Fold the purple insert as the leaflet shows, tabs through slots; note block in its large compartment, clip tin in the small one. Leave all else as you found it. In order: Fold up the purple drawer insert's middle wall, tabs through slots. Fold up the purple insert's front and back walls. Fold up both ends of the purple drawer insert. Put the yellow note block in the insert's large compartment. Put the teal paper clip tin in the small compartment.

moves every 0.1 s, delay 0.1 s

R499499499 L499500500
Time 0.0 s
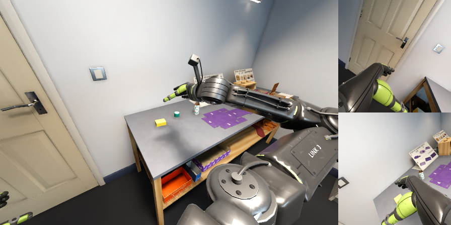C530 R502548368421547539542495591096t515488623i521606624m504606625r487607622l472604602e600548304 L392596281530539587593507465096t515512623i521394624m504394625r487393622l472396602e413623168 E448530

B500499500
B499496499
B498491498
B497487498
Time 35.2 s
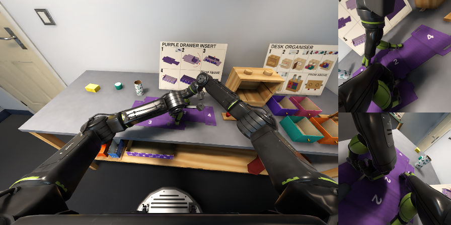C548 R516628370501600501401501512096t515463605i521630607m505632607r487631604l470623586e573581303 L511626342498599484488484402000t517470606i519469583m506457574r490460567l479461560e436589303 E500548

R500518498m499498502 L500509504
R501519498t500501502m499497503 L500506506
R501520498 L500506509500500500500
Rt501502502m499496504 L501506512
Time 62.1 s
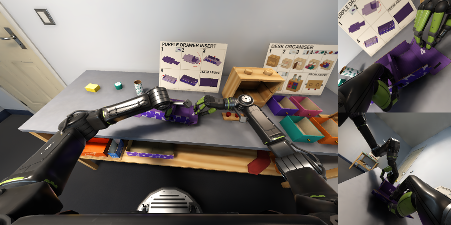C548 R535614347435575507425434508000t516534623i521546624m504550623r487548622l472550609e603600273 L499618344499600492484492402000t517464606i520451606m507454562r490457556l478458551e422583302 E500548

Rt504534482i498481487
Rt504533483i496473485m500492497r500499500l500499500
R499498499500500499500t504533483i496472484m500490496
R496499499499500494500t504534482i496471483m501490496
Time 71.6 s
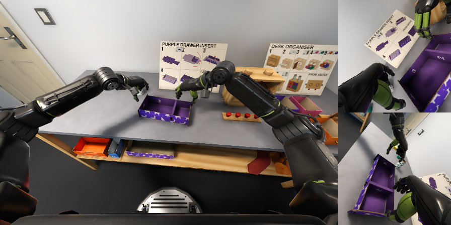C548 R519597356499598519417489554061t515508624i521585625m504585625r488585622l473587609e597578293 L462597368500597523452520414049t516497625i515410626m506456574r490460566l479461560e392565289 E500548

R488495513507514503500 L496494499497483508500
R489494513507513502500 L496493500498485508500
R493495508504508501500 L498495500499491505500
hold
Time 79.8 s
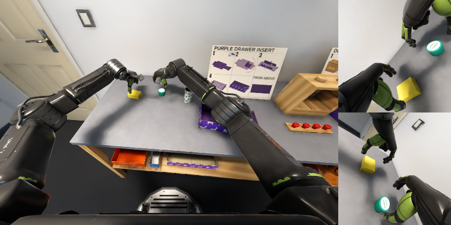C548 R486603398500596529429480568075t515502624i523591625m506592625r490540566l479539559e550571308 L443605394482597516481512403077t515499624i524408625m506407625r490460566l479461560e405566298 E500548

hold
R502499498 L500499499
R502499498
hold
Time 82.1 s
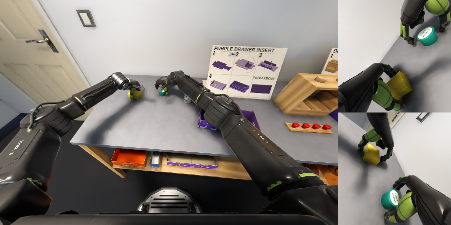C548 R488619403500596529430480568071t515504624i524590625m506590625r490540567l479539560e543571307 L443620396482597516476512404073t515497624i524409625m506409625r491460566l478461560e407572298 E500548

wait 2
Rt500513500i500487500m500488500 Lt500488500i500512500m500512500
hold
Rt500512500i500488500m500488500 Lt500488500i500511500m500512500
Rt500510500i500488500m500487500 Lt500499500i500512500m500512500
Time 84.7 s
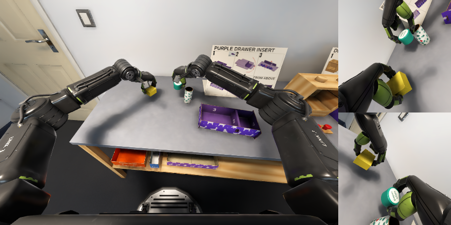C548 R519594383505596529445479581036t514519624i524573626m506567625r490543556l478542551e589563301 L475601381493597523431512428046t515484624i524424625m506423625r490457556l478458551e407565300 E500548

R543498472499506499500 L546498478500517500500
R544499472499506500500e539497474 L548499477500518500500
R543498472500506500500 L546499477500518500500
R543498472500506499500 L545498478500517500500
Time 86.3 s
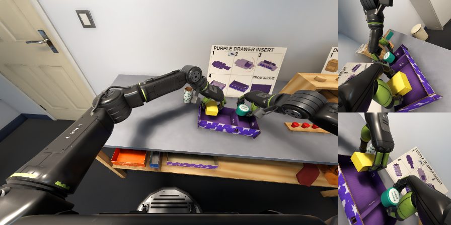C548 R591599338514596525475479594037t514518624i524573626m506567625r490543556l478542551e632556241 L555601344515597518402512517046t515484624i524424625m506423625r490457555l478458550e455564309 E500548

R510502493 L510498494
hold
L497499500500500499500
hold
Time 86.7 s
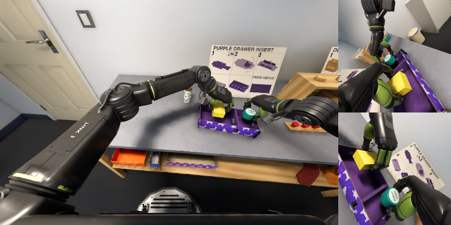C548 R596601335516596525476479595037t514518624i524573626m506567625r490543556l478542551e633553234 L560601342516597517403512522046t515484624i524424625m506423625r490457555l478458550e462560308 E500548

hold
hold
hold
L498498499
Lt502478496
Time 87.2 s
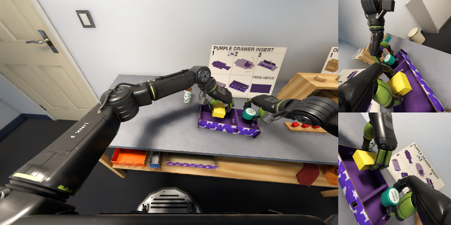C548 R596601335516596525477479595037t514518624i524573626m506567625r490543556l478542551e632553234 L560601342516597517403512522046t515484624i524424625m506423625r490457555l478458550e462560308 E500548

hold
hold
L500505498e504500500
L501514498500501500500e505501499
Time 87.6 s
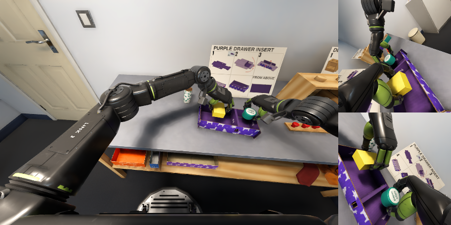C548 R596601335516596525476479595037t514518624i524573626m506567625r490543556l478542551e632553234 L560601342516597517403512522046t515485624i524424625m506423625r490457555l478458550e462560308 E500548

L500523498e503508498
L499528499e503516497
L499527499e504515497
L499522498
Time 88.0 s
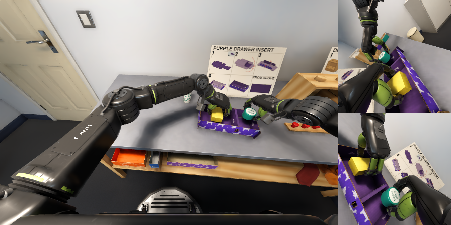C548 R596601335516596525477479595037t514518624i524573626m506567625r490543556l478542551e632553234 L560612342516597517403512523046t515485624i524424625m506423625r490457555l478458550e463566307 E500548

L499516498
L499511499
L499507499
L499504499
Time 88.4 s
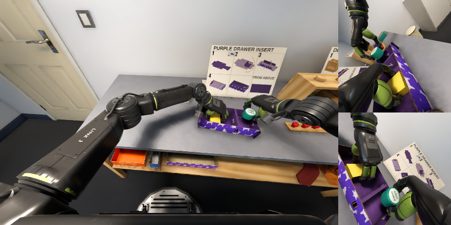C548 R596601335516596525476479595037t514518624i524573626m506567625r490543556l478542551e632553234 L560620342516597517403512523046t515485624i524424625m506423625r490457555l478458550e463569307 E500548

L499502499
hold
R499499499
hold
R500499500 Lt501483497i499508499m500509498
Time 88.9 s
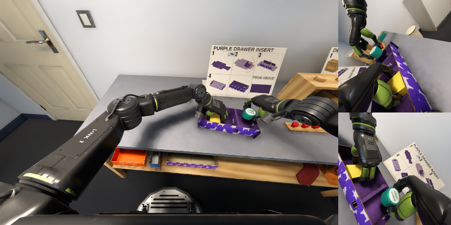C548 R596601335516596525476479595037t514518624i523573626m506567625r490543556l478542551e633553234 L561620342516597517403512523046t515485624i524424625m506423625r490457555l478458550e464569307 E500548

R504503502500496500500 L499501499t500494500i500503500m500503500
R507508504500493500500 Lt500501500i500499500m500499500
R506510502 L499500499t500503500i500497500m500497500
R502511500t501516498m500497500 Lt500504500i500495500m500495500
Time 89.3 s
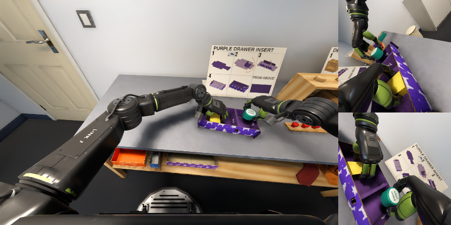C548 R598605337514596525471480593037t514518624i523573626m506567625r490543556l478542551e632553234 L561620342516597517403512523050t515487624i524422625m506422625r490457555l478458550e464569307 E500548

R499518499 L498498499t500508500i500491500m500492500r500502504l501502504
R499527499 L498495499t501508500i500493500m500494500l500501503
R499527499t501515497i499488497 L499486499t501506500r500502507l501502505
R499522499 L500476499t501500500r500501504l500501503
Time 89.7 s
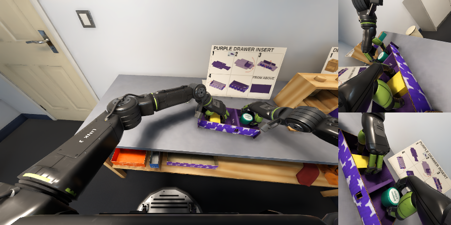C548 R598615337514596525470480593037t514519625i524573626m506568626r490543556l478542551e632555235 L560618342516597517403512523066t515495624i524414626m506414625r490459560l478460554e463568307 E500548

R499516499 L499464499t500498500
R499510499 L497459499500499499500r500500502l500500502
R499507499 L490465499499495495500e481483506
R499504499 L482476498497492491500r500500502l501500502e467491507
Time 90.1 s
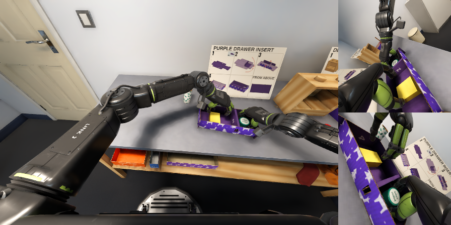C548 R598621337514596526470479593037t513518624i524573625m506568626r490543556l478542551e632556237 L559603342519597517403515520064t515493624i524414625m506414625r490459564l478461557e458560309 E500548

R499503499t503517497m500496498 L478480498496490489500t500499500r500500502l501500502
Rt504519497i498487498m500495498 L478482498495490489500
R500503499t505521496i498486497m500493497 L479481498495490488500
R500503499500500501500t506522496i498485497 L479482498496490488500
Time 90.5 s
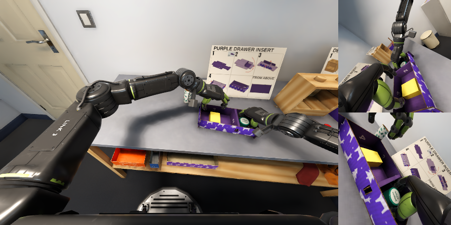C548 R599621337514596526470480593037t512519624i524573626m506568626r490543556l478542551e633556237 L552595341531594515405530506064t515492624i524414625m506414625r490459566l479461559e446559311 E500548

L479482498496490489500
L481483498496491490500
L488489499497494494500
L495496499
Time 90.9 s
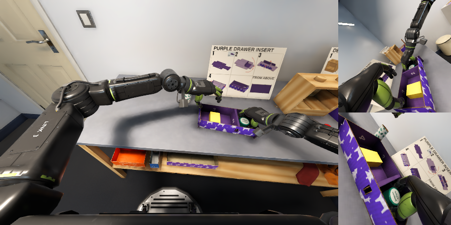C548 R599621337514596525470480593036t512519624i524573626m506568626r490543556l478542551e633556237 L544588341543589516411545490063t515492624i524414625m506414625r490459566l479461559e429558310 E500548

hold
Rt507521495
L500499500
hold
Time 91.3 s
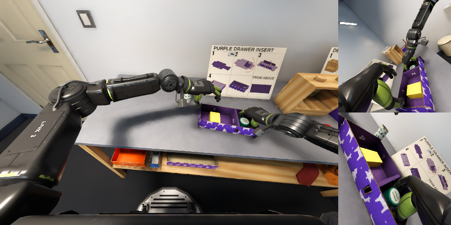C548 R599621337514596525470480593036t513519624i524573626m506568625r490543556l478542551e633556237 L544587341543589516411545490063t515492624i524414625m506414625r490459566l479461559e429558310 E500548

Rt504511499i499492499m500496499
R499502499t499500500i500499500m500500501
R499501499t500498500i500502500m500502500
Rt500496500i500504499m500504499
R500500499t502492501i499507500m500512499r500499502l500499501
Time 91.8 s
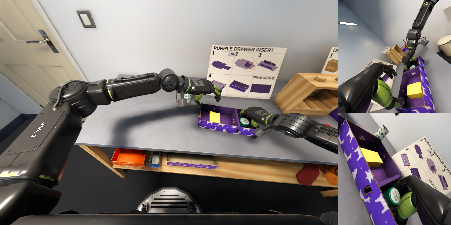C548 R598621337513596525470480593039t512518624i524575626m506569626r490543556l478542551e633556237 L544587341543589516411545490063t515492624i524414625m506414625r490459566l479461559e429558309 E500548

R500499499t503491501i499506500r501497503l501497503
R500493499t504491501i500502500r500498506l500499504
R500483499t505491501m500506500r500499504l500499503 L499499499500500499500
R499470499t502499500r500500503l501499505
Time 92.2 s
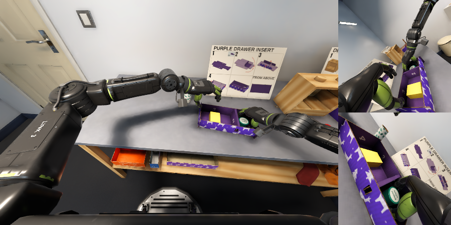C548 R599619337513596525471480593055t515511625i524581626m507580625r490540561l478540554e633555236 L544587341543589515411545490063t515492624i524414625m506414625r490459566l479461559e429558309 E500548

R498459499t500503500i500499500r500500502
R504459495502498501500t499504500m499500500r500500502l501500504
R513467488506494505500t499503500m500498500r500500502l500500502
R520473483508492507500r500500502e498487463
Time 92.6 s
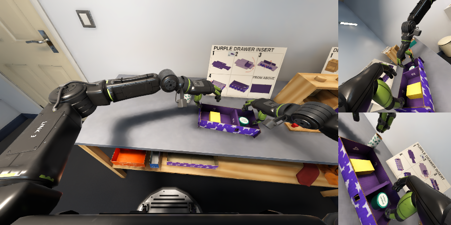C548 R600604335511595528469477592054t515512625i524580625m506582625r490540564l479539559e633551228 L544588341544589515412546489063t515492624i524414625m506414625r490459566l479461559e429558309 E500548

R522476483508492508500r500500502e496491466
R520477485509493508500m500499500e496500469
R520478485509493507500e496509472
R518478486508493507500e496513478
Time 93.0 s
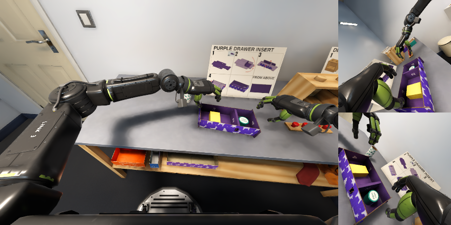C548 R609594329496591540462461584052t515513625i524580625m507580625r490540566l479539560e631550214 L543588341544589515412546490063t515492624i524414625m506414625r490459566l479461559e428558309 E500548

R510486490505495505500e497509487
R502495496
hold
hold
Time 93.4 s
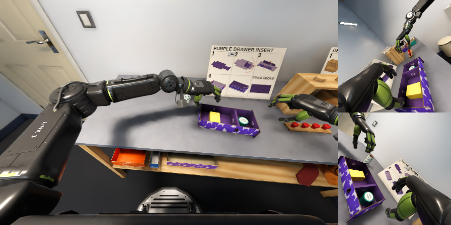C548 R613589326489588545460454579052t515513625i524580625m507580625r490540566l479539560e630553211 L543588341544589515412545489063t515492624i524414625m506414625r490459566l479461559e428559309 E500548

hold
hold
R498498499
hold
hold
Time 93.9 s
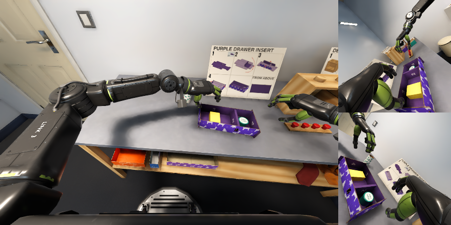C548 R613589326489589545460455580052t515513625i524580625m507580625r490540566l479539560e630553211 L543588341544589515412545489063t515492624i524414625m506414625r490459566l479461559e428559309 E500548

hold
hold
hold
hold
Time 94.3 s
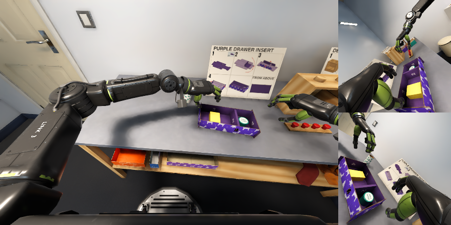C548 R613589326489589545460455580052t515513625i524580625m507580625r490540566l479539560e630553211 L543588341544589515412545489063t515492624i524414625m506414625r490459566l479461559e428559309 E500548

hold
hold
hold
hold
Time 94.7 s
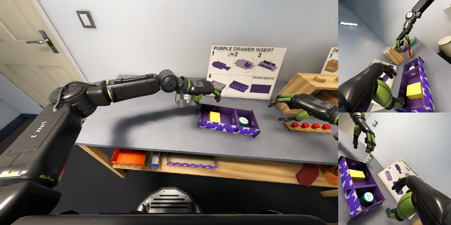C548 R613589326489589545460455580052t515513625i524580625m507580625r490540566l479539560e630553211 L543588341544589515412545489063t515492624i524414625m506414625r490459566l479461559e428559309 E500548

done
